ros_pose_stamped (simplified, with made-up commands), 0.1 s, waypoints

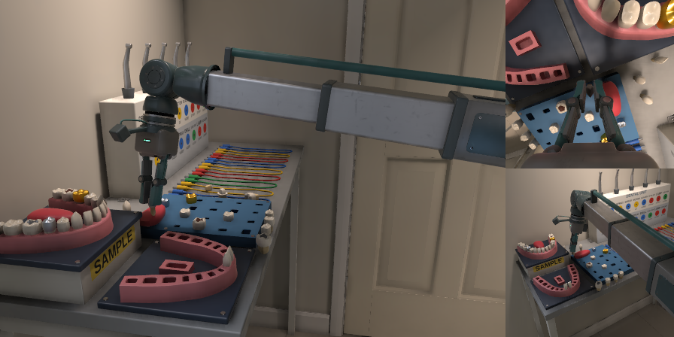R 887 -35 947, 9 24 -97, 94 -34 0, 12. Base. Camera 538 674 1241, 19 -94 -30, -98 -20 -1
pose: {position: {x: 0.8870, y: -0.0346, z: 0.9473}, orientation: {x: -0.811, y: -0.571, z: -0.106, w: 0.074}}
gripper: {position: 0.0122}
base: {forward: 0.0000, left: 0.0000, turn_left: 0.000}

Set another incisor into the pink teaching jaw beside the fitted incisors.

pose: {position: {x: 0.8191, y: 0.0148, z: 0.9757}, orientation: {x: -0.830, y: -0.542, z: -0.109, w: 0.070}}
gripper: {position: 0.0110}
base: {forward: -0.0007, left: 0.0000, turn_left: 0.000}
